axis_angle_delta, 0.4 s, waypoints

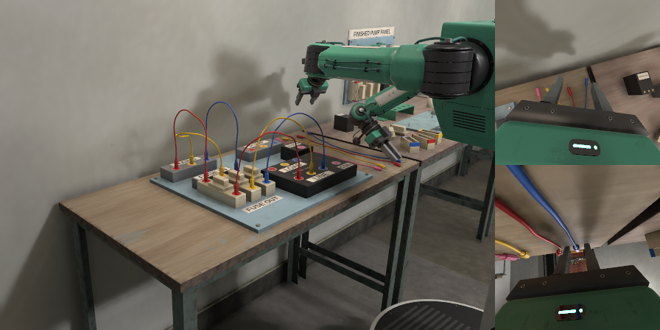R 420 -163 3, -75 -15 -64, 20 -98 0, 27. L 830 -108 144, 59 -22 -78, -35 -94 1, 56. Base. Camera -464 1300 558, 71 -61 -34, -64 -76 2

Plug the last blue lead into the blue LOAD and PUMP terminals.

right position: 0.0 0.0 -0.5; rotation: 0.61 -0.79 0.04 0.7; gripper: 0.0
left position: 0.1 0.0 -0.1; rotation: 0.37 0.93 0.01 0.1
base: 0.0 0.0 0.0
